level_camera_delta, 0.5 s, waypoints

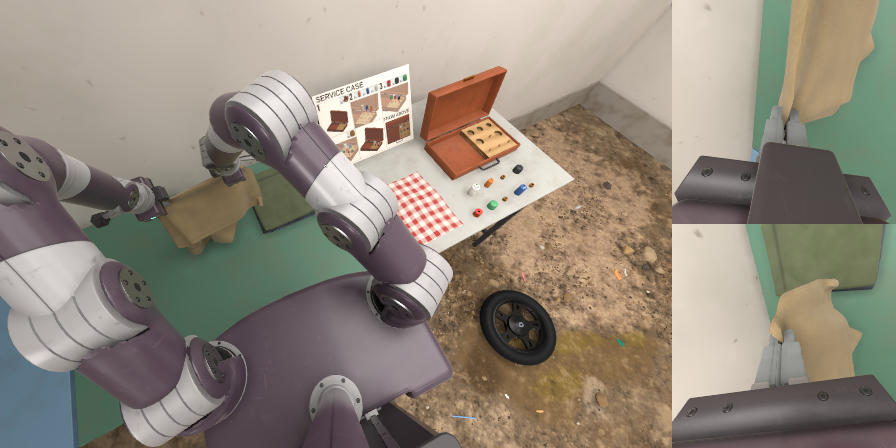R -292 606 485, -23 85 47, 39 52 -76, 4. L -473 612 383, -23 86 46, 39 51 -76, 7. Base. Camera 895, 0 89 46, 100 0 0

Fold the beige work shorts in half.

R482501504501500501496 L481500505501500501498 B500500500
